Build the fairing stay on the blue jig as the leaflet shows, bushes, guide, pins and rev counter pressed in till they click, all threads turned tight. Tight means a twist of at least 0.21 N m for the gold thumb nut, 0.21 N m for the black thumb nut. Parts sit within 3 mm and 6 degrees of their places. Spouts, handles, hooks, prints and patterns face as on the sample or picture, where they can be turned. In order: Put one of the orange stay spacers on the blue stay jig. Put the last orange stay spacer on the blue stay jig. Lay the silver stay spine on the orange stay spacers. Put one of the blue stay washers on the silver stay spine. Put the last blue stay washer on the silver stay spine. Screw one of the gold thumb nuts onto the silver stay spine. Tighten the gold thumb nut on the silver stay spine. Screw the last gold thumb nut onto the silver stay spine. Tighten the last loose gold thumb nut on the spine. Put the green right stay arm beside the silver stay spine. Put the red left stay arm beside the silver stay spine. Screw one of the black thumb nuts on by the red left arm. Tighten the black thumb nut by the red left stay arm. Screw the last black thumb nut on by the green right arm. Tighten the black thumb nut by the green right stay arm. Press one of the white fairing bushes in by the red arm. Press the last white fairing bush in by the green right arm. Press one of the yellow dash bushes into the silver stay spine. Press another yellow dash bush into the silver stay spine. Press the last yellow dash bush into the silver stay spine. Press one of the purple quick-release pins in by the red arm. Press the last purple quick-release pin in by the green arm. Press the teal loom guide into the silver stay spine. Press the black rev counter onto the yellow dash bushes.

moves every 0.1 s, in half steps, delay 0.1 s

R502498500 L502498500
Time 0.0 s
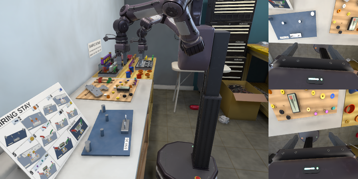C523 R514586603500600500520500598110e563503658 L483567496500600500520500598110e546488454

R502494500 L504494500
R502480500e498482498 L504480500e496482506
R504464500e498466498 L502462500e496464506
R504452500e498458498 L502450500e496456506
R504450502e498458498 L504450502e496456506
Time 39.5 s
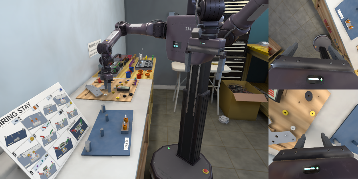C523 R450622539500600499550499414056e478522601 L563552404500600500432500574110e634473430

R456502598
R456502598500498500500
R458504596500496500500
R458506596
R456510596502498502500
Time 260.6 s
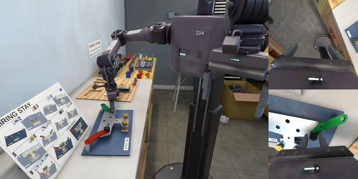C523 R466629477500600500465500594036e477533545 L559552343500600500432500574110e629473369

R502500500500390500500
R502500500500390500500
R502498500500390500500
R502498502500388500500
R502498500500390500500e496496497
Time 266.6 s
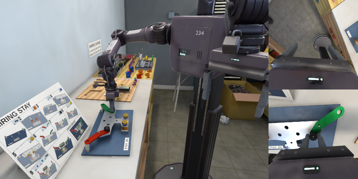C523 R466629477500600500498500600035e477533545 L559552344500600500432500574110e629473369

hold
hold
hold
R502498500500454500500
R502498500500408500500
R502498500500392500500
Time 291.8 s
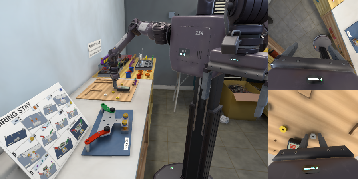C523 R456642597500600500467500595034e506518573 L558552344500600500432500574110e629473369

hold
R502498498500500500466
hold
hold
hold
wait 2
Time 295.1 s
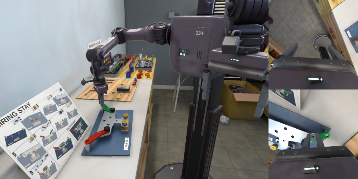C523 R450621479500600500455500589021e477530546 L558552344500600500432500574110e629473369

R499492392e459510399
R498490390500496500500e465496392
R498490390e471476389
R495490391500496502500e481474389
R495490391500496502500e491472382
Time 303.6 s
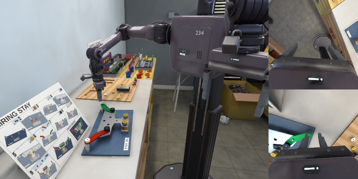C523 R443624505500600500464500593034e484525556 L558552344500600500432500574110e629473369

R499506609500506500500
R501504610502506500500e548504537
R501506610502506500500e547508533
R499510608500506500500
R499514606500508500500
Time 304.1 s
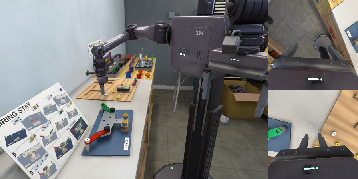C523 R442626536501600500469500595034e499526569 L558552344500600500432500574110e629473369

R501516598
R499516583500504500500
R499514561502504502500
R501508539
R502502521500502500500
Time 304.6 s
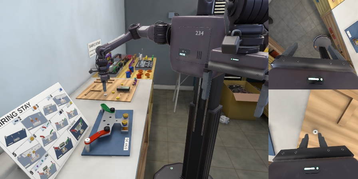C523 R442631558500600500474500596034e505525573 L558552344500600500432500574110e629473369

hold
hold
hold
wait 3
R503498496
R503498494
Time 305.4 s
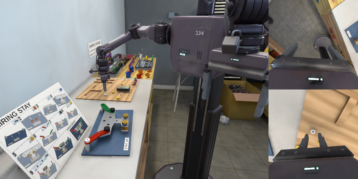C523 R442631560501600500474500597034e505525573 L558552344500600500432500574110e629473369

hold
hold
R504498501
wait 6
R502514500
R502530502
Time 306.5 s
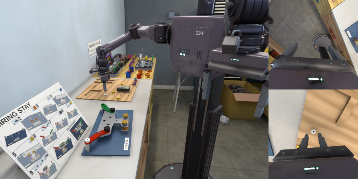C523 R442631559501600500474500597034e505525573 L558552344500600500432500574110e629473369

R502538502502500502500
R502538502
R502528500
R502516500
R504508501
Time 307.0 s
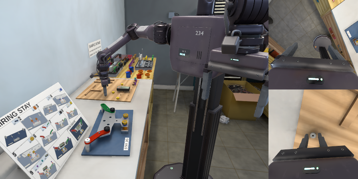C523 R442640559500600501474499597034e500526570 L558552344500600500432500574110e629473369

hold
hold
R502496500500500500466
hold
hold
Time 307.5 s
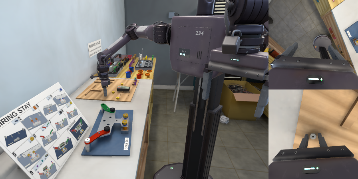C523 R442642560500600501474499597034e500526570 L558552344500600500432500574110e629473369

hold
hold
hold
hold
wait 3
R504482501
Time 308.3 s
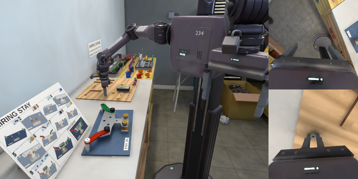C523 R442642560500600501474499597020e500526570 L558552344500600500432500574110e629473369

R505462497
R506442479
R508432455
R511440427
R513456407500502500500e493508495
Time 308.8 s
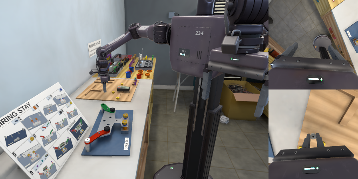C523 R442631555500600500474499597020e505525573 L558552344500600500432500574110e629473369

R513466397
R511468394498502500500
R515472397
R515476397
R515486395500502500500
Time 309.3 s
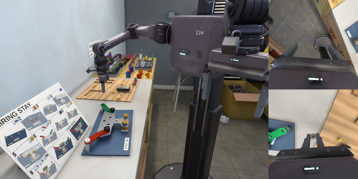C523 R445621527500600500476500597020e500525570 L558552344500600500432500574110e629473369

R515496397
R512506411500502500500
R511512429
R509510451
R507506473
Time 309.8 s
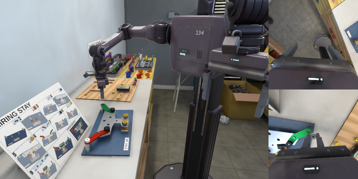C523 R448621502500600501478499597020e486525559 L558552343500600500432500574110e629473369

R504502489
hold
hold
hold
hold
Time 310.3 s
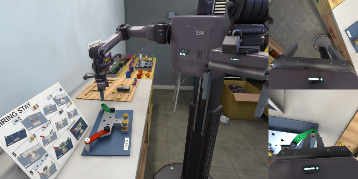C523 R448622498500600500478500597020e484525556 L558552344500600500432500574110e629473369

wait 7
R502504502
R502516502
R502524500
R502522500
R504518501
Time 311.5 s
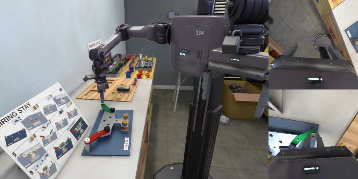C523 R448625498500600500478500597020e483525555 L558552344500600500432500574110e629473369

R502512500
R502510500
R502508500
R502506500
hold
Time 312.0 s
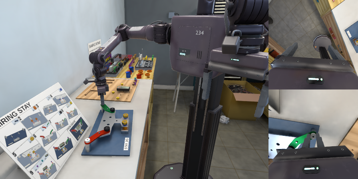C523 R448629498500600500477500597020e483526554 L558552344500600500432500574110e629473369

hold
hold
R502508500
R502514500
R502518502
R504522503
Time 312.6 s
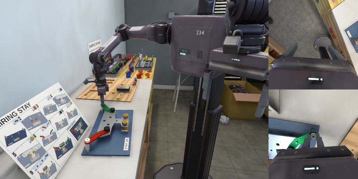C523 R448629498499600501478499597020e482526554 L559552344500600500432500574110e629473369

R504524503
R502524502
hold
hold
R504514503
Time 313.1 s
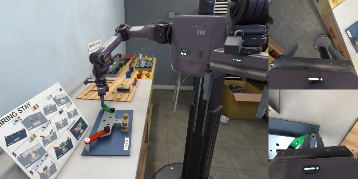C523 R448630498499600501478499597020e482526554 L559552343500600500432500574110e629473369

R504504503
R504500503
R502496502
hold
R502494500
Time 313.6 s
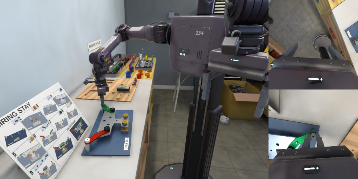C523 R448630498500600500477500597020e482526554 L558552343500600500432500573110e629473369

hold
hold
R502498500
hold
hold
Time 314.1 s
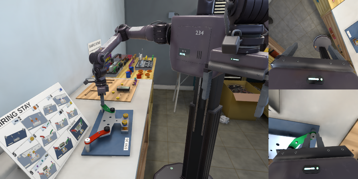C523 R448630498500600500477500597020e483526554 L558552344500600500432500574110e629473369

hold
hold
hold
hold
hold
R502498500500500500511
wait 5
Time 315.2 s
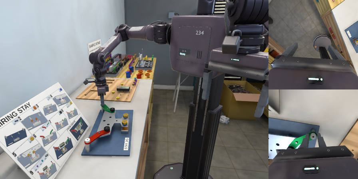C523 R448630498500600500477500597031e482526554 L558552344500600500432500574110e629473369

R504494501
R504480501
R505462507500500500503
R507448528498500500500
R513448553
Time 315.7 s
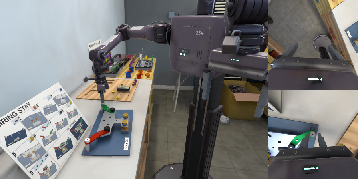C523 R448624499500600500477500597031e484525556 L558552343500600500432500574110e629473369

R518472579
R521496597
R520506603
R520508603e564500540
R522508604e565498536
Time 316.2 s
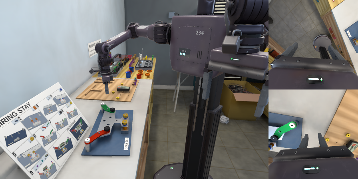C523 R453620523500600499477501597034e500524570 L559552344500600500432500574110e629473369

R522508602e562496527
R522506602e559492525
R522508604e552492517
R522506604e548490515
R522506604e545492512
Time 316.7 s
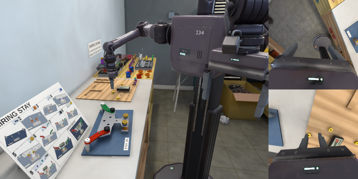C523 R458623552500600499477501597034e518522578 L559552344500600500432500574110e629473369

R522506604
R522508604
R520506601
R520506603
R522508602
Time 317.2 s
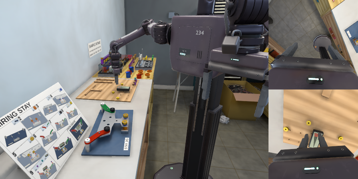C523 R463625581500600499477501597034e528519581 L558552344500600500432500574110e629473369

R522512602e498502500
R521514599e490512498
R519516595
R518516582
R515514566
